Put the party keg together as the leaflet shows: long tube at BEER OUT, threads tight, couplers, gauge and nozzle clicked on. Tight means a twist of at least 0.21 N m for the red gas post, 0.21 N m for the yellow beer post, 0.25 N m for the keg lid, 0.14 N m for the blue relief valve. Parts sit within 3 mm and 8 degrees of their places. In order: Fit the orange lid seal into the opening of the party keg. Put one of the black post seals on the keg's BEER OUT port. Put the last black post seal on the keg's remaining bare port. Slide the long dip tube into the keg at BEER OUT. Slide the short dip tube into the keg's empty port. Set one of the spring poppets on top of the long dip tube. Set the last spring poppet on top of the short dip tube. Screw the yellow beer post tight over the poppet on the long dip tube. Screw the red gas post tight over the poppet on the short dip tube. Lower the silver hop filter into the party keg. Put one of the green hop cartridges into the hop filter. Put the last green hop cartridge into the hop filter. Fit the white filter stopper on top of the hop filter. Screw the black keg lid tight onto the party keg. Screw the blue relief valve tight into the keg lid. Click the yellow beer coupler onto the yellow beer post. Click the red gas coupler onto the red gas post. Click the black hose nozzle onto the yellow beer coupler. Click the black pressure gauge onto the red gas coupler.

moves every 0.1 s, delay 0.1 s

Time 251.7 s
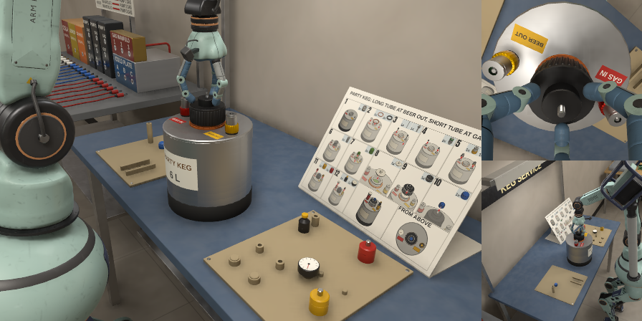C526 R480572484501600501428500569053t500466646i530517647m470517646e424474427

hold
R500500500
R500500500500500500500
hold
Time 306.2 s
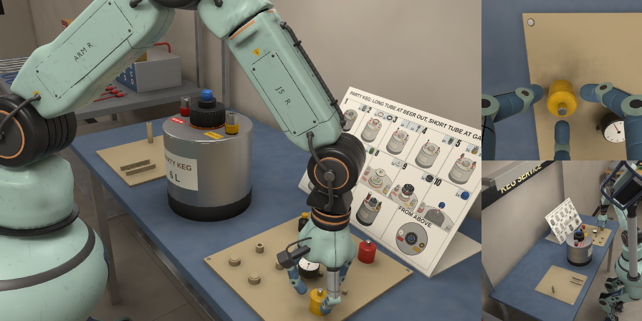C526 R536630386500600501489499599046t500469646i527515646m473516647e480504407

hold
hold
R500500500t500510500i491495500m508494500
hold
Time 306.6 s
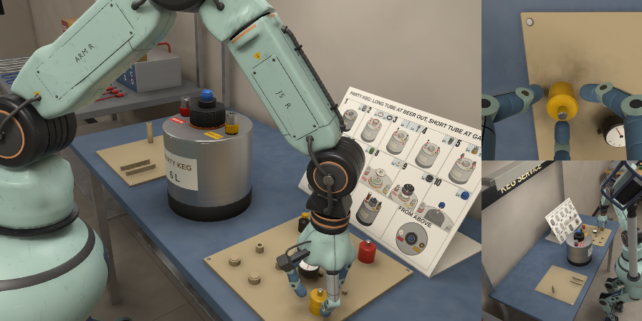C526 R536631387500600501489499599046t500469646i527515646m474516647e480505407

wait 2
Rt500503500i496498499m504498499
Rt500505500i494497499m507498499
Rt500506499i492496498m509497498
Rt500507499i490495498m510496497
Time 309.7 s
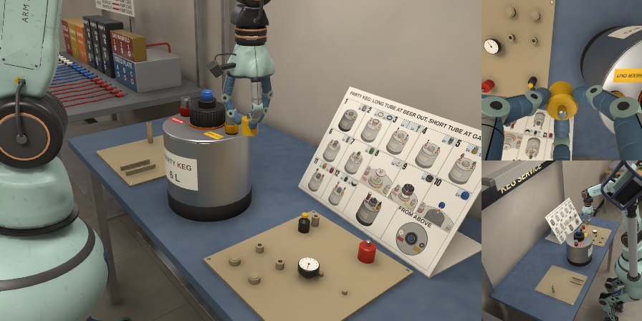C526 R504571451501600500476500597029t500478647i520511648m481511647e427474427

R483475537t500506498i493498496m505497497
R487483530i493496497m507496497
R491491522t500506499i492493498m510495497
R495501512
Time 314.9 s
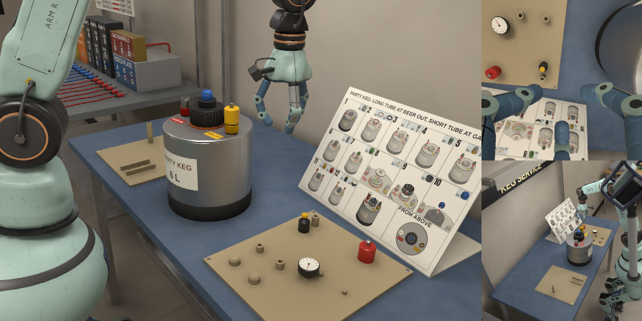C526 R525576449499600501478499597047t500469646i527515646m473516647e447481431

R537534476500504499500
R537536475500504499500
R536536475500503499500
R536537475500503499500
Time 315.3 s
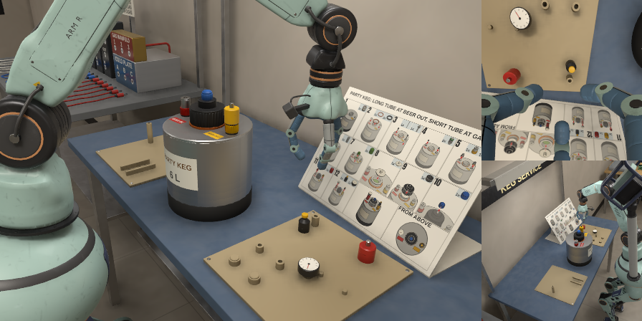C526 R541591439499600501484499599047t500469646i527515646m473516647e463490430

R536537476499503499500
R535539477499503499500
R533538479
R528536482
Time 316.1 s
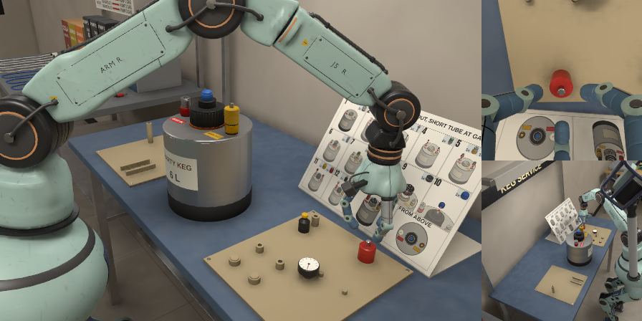C526 R566620422500600501489499599047t500469646i527515646m473516647e489517423

R500502501
hold
hold
R499506500
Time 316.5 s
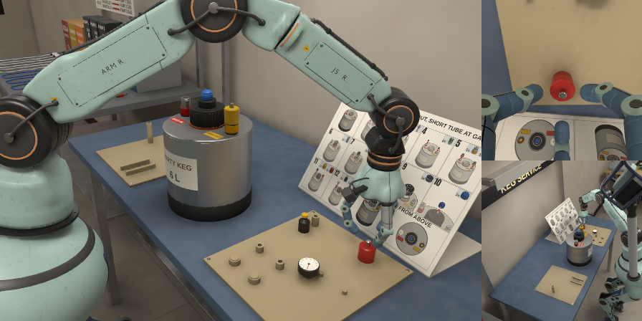C526 R566622422501600501489500599047t500469646i527515646m473516647e489518423

R499512500
R499516500
R500517500
R500514500
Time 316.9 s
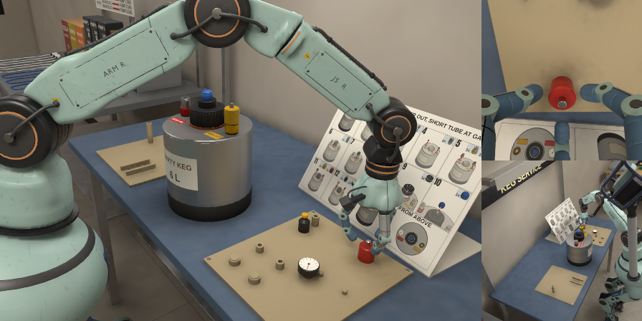C526 R566627422500600501489500599047t500469646i527515646m473516647e490520423

R500510500
R499506500
hold
hold
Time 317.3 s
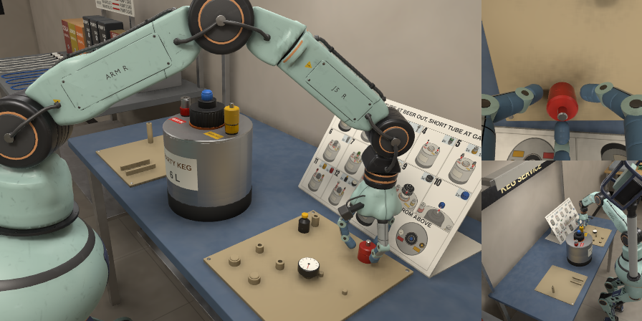C526 R566631422500600501489499599047t500469646i527515646m473516647e492522423

hold
Rt500510500i491495500m509495500
hold
hold
Rt500503500
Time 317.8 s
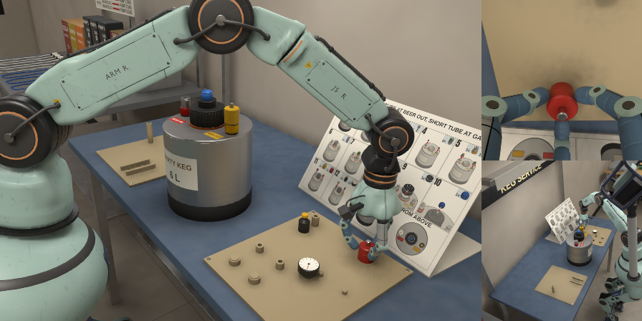C526 R566631422501600501489500599032t500477647i521512647m479512647e492522423

Rt500504500i495497500m505496499
Rt500506499i493496499m508495498
Rt500508499i491495498m510493497
Rt500509497i490495496m512492496
Rt500510496i488494494m513492494
Rt500510495m514491493
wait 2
R500493500
R499485501
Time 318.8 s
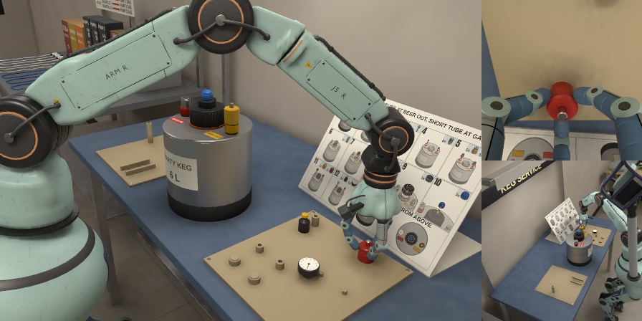C526 R566631422501600501489499599029t500478647i520511647m480511648e492522423

R494473506
R487462511
R480457516
R475458520
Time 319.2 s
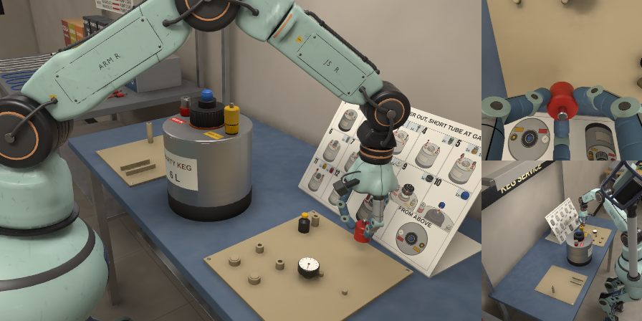C526 R562617425501600501489500599029t500478647i520511647m480511648e487514424

R472460522
R470461523500499501500
R469463524500498501500
R468464525
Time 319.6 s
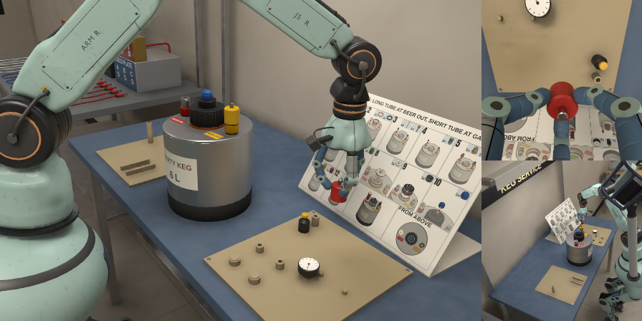C526 R549600435501600500488500599029t500478647i520511647m480511648e473499428

R468465525500498501500
R467465527
R466467527500498501500
R466469527500498501500
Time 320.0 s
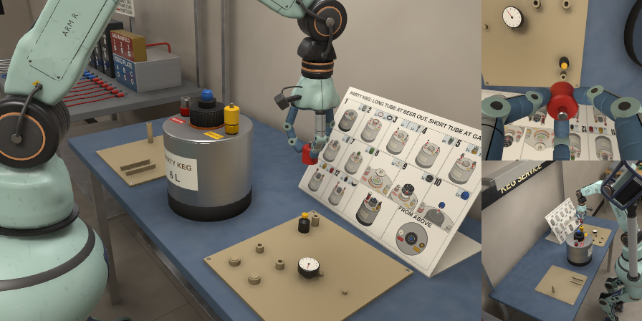C526 R534584446501600500485500599029t500478647i520511647m480511648e458487431

R466469527500498501500
R465469528500497501500
R464470528
R463471529501498501500
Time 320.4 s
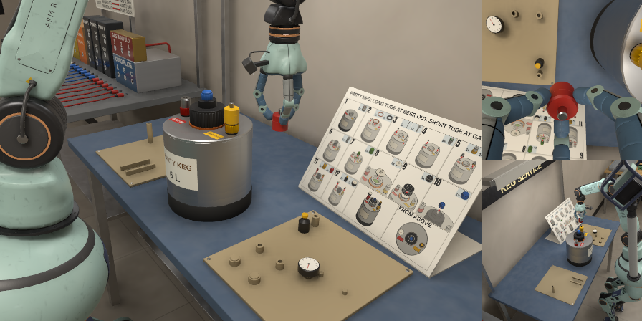C526 R519571458501600500482500598029t500478647i520511647m480511648e443479432

R464473529501497501500
R463473530500497501500
R463474530500498501500
R462476531500498501500
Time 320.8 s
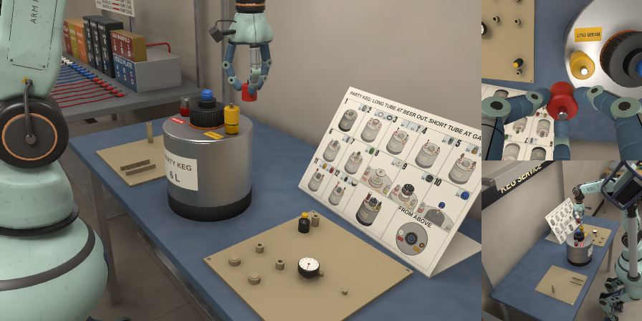C526 R503559470501600500478500598029t500478647i520511647m480511648e430475429

R461478531500498501500
R461481532501498501500
R459484533501498501500
R460489533
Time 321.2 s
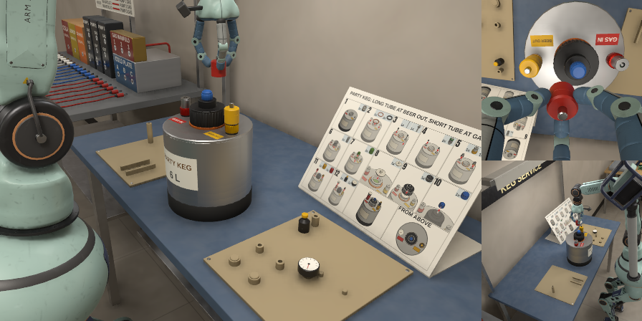C526 R485550484501600500475500597029t500478647i520511647m480511648e422473425

R461498533500499501500
R464509529
R473522521
R483531514
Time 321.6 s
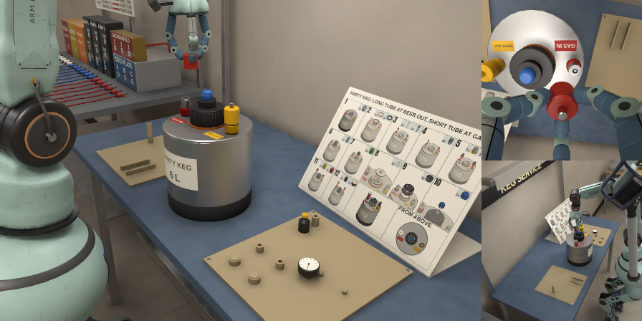C526 R469551496501600500474500597029t500478647i520511647m480511648e421473424

R492528508
R498519503
R500509500
hold
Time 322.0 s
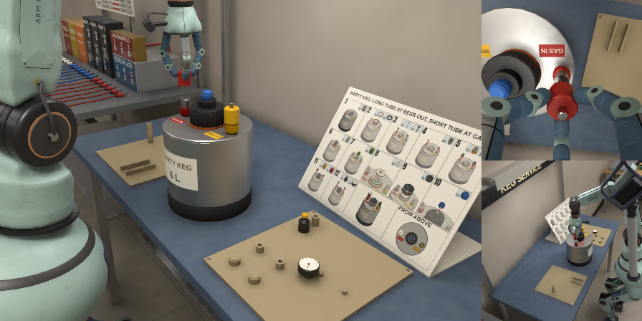C526 R465561499500600500474500597029t500478647i520511647m480511648e423473427

hold
R500500500500499500500
hold
hold
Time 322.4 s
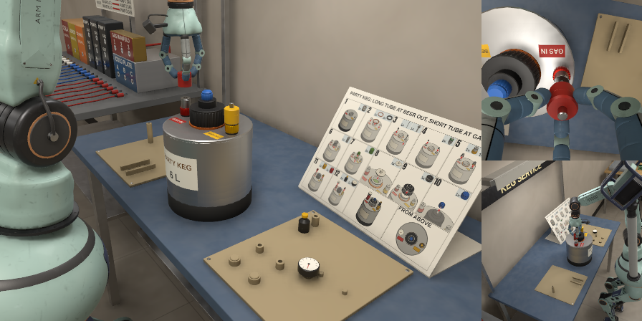C526 R465561499500600500473500596029t500478647i520511647m480511648e423473427

R500506500
R500513499
R500516499
R499516500
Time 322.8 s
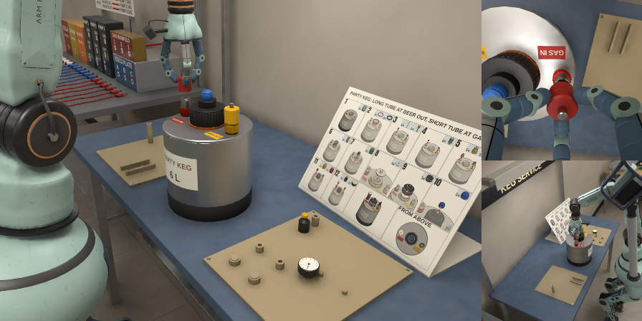C526 R465565499500600500473500596029t500478647i520511647m480511648e423474428

R499513500
R500511500
R500510500
R500508500
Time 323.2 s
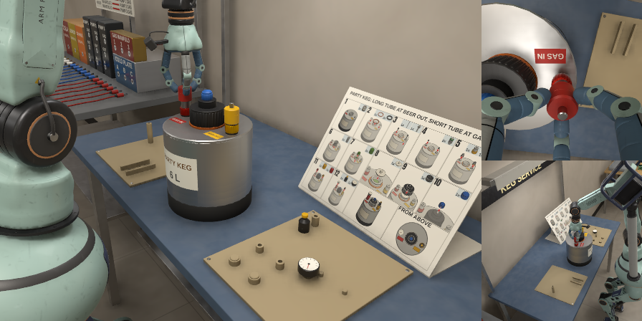C526 R465571499500600500473500596029t500478647i520511647m480511648e424474430

R500505500
hold
hold
hold
R500502500t500509497m512493495
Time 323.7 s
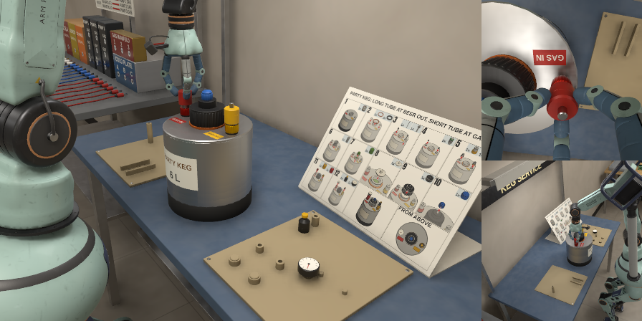C526 R465573499500600500473500596029t500478647i520511647m480511648e425474430

R500504500t500517492i479488488m522488487
R500505500t500523488i471483481m530483480
R500505500
Ri471485482m529483481
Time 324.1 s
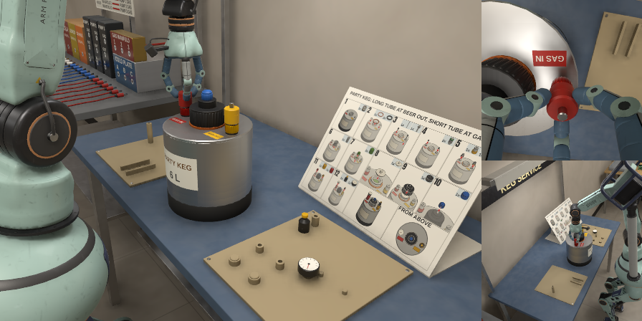C526 R465574499500600500473500596027t500479647i519510647m481511647e425474431

hold
Rm529484482
hold
hold
R499500500
R499498500
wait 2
R500498500t500512495i485492493m516491493
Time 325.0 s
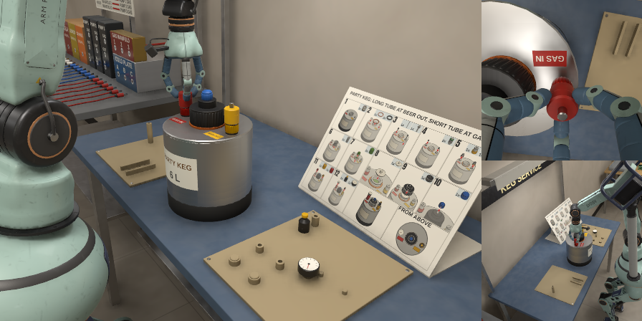C526 R465574499501600501473500596027t500479647i519510647m481511647e425474431

Rt500499500i499500500m501500500
R500497500t500498500i502501500m498501500
R500497500t500496500i503502500m497502500
R500497500t500493499i505503499m494503499
R499497500i505503499m495503499
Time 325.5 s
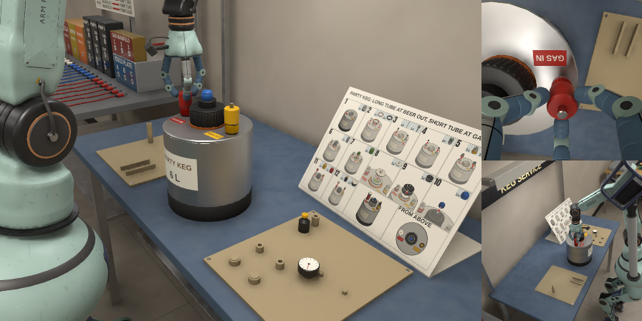C526 R465573499500600501473500596033t500476647i522512647m478512648e425474431

R499493500t500497500i503502500m497502499
R500487500i501501500m500501499
R503479498m501500500
R507474495i499500500
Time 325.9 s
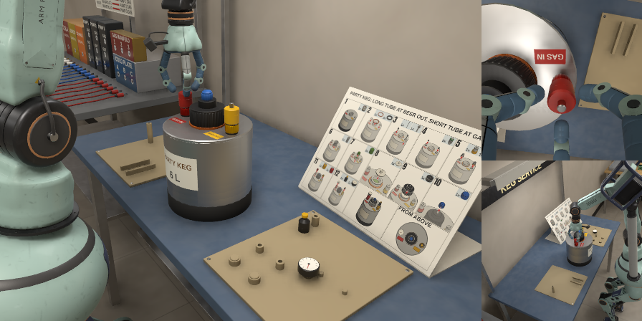C526 R465570499501600501473500596043t500471647i526514647m474515647e424474429

R517475487500501500500
R529478479
R537485473500503500500
R541492471500506500500
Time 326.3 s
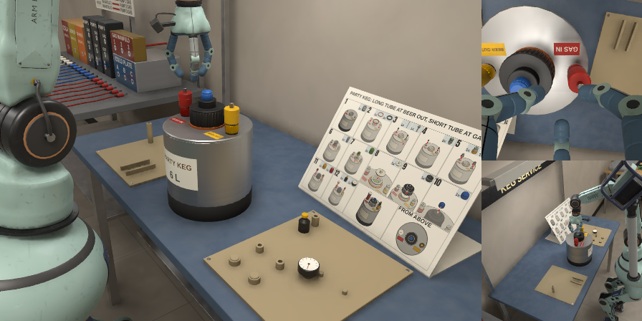C526 R473559493500600501474499597042t500471647i525514647m475515647e422473426

R542498470500509500500
R542503469499512499500
R541508469499514499500
R541512470499515499500
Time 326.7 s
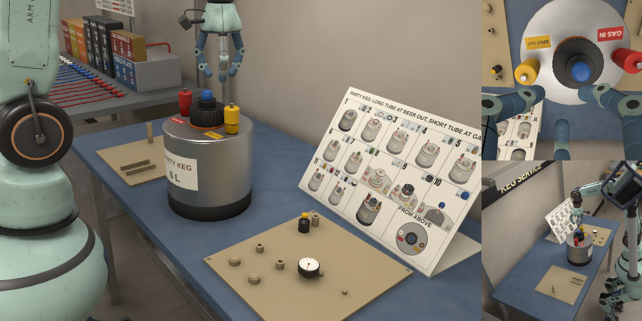C526 R491557480500600501487499599042t500471647i525514647m475515647e425474427

R540515471499517499500
R540519471499519500500
R538524472500520500500
R537528473500520499500
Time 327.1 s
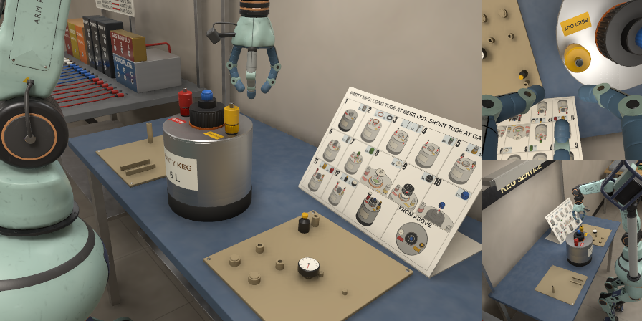C526 R508563467500600501512499599042t500471647i525514647m475515647e434476431

R533531475499519499500
R531535477499519499500
R528539480499519499500
R525542482500518499500
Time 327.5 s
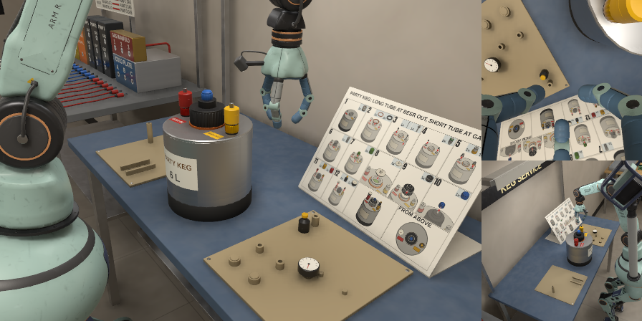C526 R524577456500600501540499591042t500471647i525514647m475515647e447481433

R521545485500515499500
R518548486500514499500
R514550490500512499500
R510550492499509500500
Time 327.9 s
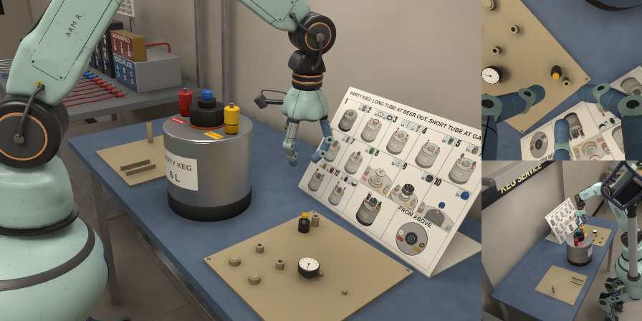C526 R533596449500600501561499579042t500471647i525514647m475515647e460489434

R506549495499506500500
R503544498500503499500
R501531499
R500519499
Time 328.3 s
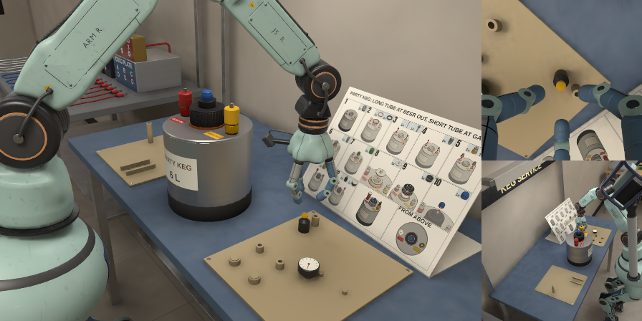C526 R537617447500600500569500573042t500471647i525514647m475515647e471498435

R499509500
hold
R500500500
hold
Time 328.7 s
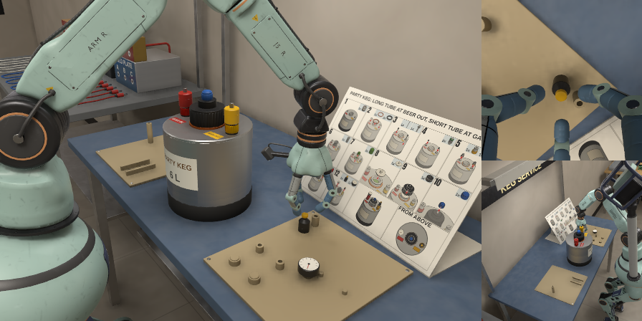C526 R537622447501600501568499573042t500471647i525514647m475515647e473500436

R500501500t500501500i499499500m501499500
R500507500t500505499i494497498m506496498
R500514499500501500500t500501500i499500500m501499500
R500519499t500501500
R500521500i502501501
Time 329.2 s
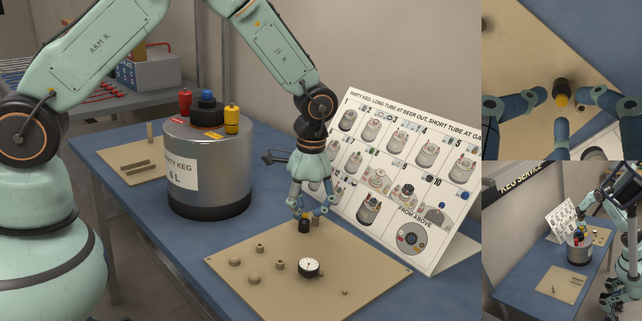C526 R537626447501600501569499572036t500474646i522513646m478513646e475502436

R500518500m499501500
R500512500
R500506500
hold
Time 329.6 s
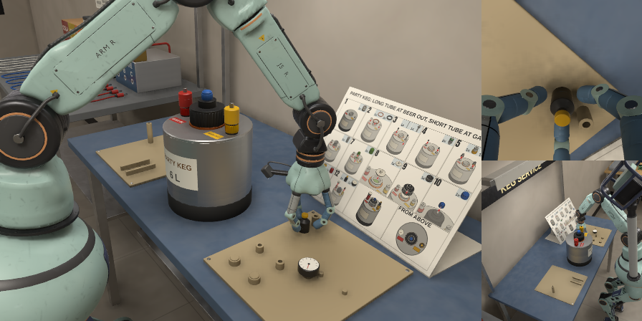C526 R537633447500600501569499572038t500473647i524514647m476514647e479506437

hold
Rt500509500i491495500m509495500
hold
hold
Rt500503500
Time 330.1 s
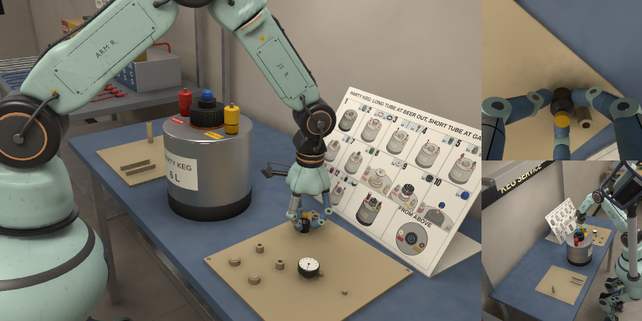C526 R537633447501600501569499572024t500481647i517510647m483510647e479506437

Rt500504499i496498498m504497499
Rt500505499i494496498m506496499
Rt500506499i492495497m508495498
Rt500507498i491494496m509495497
Rt500508497i490494495m510494495
Rt500508496i489493494m511494494
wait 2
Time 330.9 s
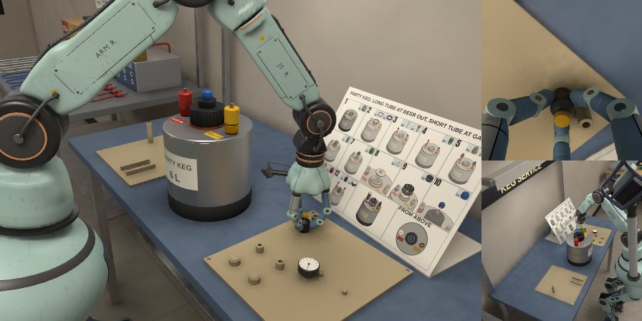C526 R537633447501600501569499572021t500482647i516509647m484509648e479506437

R500494500
R500486500
R499473501
R497462502500498500500
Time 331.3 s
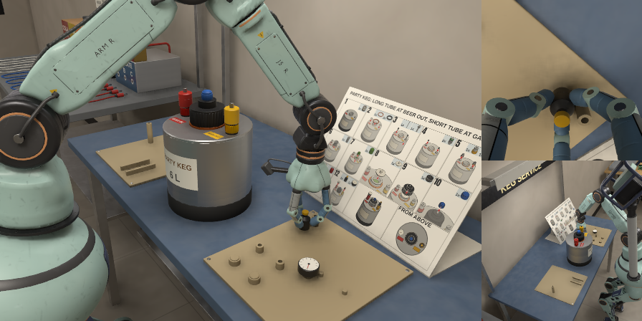C526 R537630447501600501569499572021t500482647i516509647m484509647e477505436

R493455503500495500500
R490452505500491500500
R487451508500486501500
R485453509500482501500
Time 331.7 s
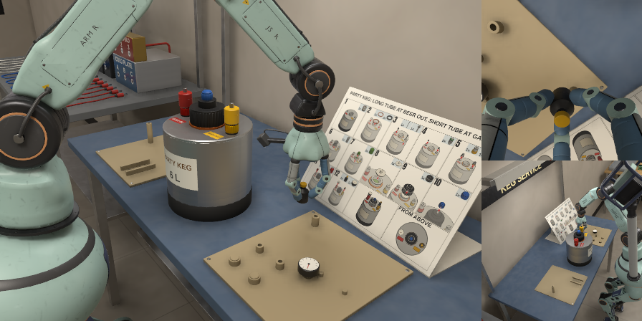C526 R534611448501600501563498577021t500482647i516509647m484509647e467494435

R482454511500478500500
R479455512500476500500
R476456514500474501500
R475458514499474501500
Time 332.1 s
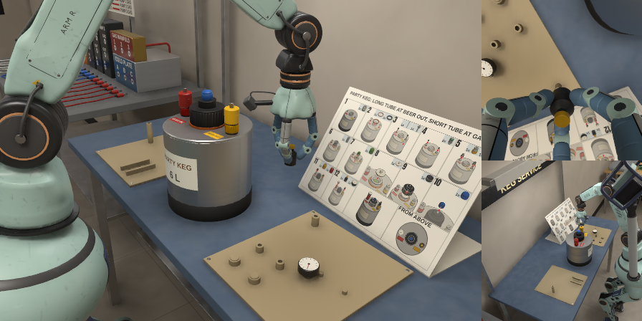C526 R526591453502600501536498593021t500482647i516509647m484509647e452484433

R473459516499474501500
R472461516500475501500
R470462517500477501500
R468464518500481500500
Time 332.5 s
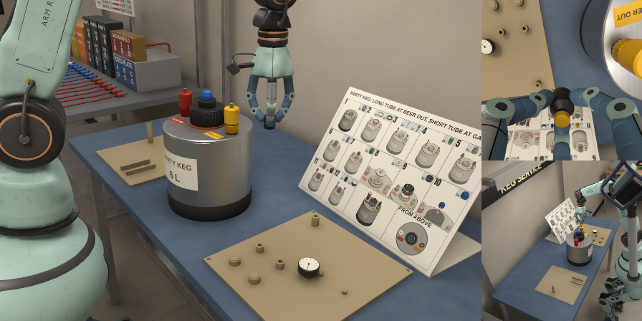C526 R514573459501600500498500600021t500482647i516509647m484509647e438478431

R468468519500486500500
R469473518500490501500
R475483515
R482493510501498501500
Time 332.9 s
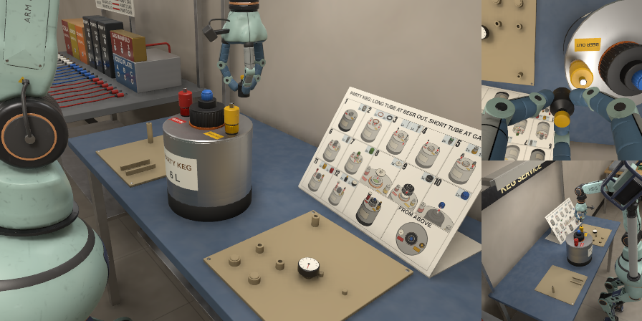C526 R500558467502600500475500597021t500482647i516509647m484509647e425474427

R491502506
R497507502500500501500
R500506500
R500503500
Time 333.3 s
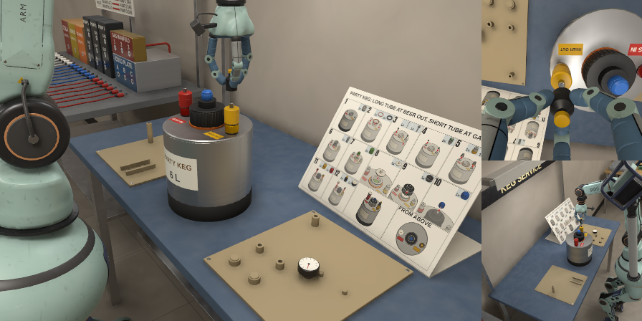C526 R495558470501600501474500596021t500482647i516509647m484509647e423473426

hold
R500500500
hold
R500504500
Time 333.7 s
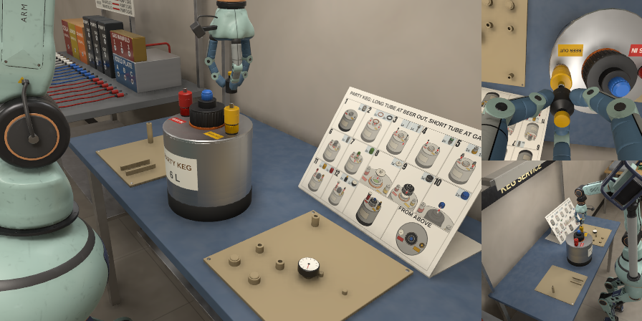C526 R495559470500600501474500596021t500482647i516509647m484509647e423473426

R500509500
R500512500
R500513500
R500511500
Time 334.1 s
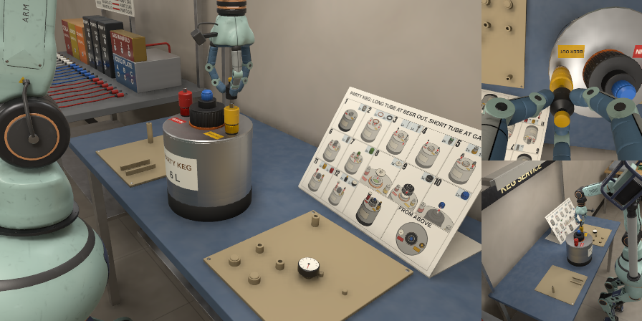C526 R495563470500600500474500596021t500482647i516509647m484509647e424473426

R500507500
R500504500
hold
hold
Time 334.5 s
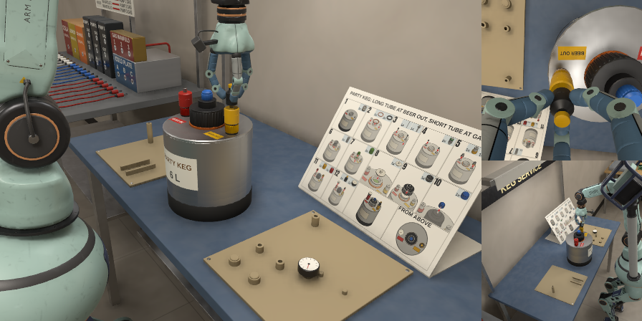C526 R495565470500600500474500596021t500482647i516509647m484509647e425474427

hold
R500502500t500509496i489495495
R500505500t500517492i479489488m520488488
R500507500t500523487i472484480m528484480
R500507500i472484481
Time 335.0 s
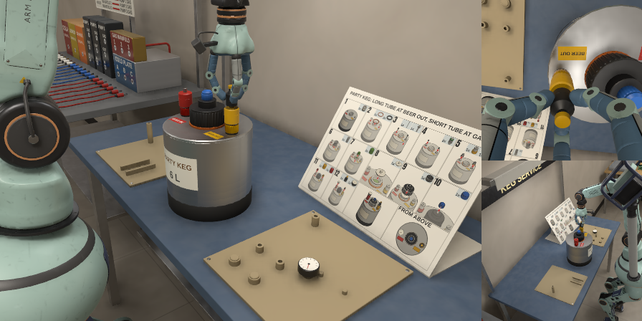C526 R495566470501600501474500596020t500483647i516509647m484509647e425474427

R500508500t500522488
R500508500i473485482
R500506500
hold
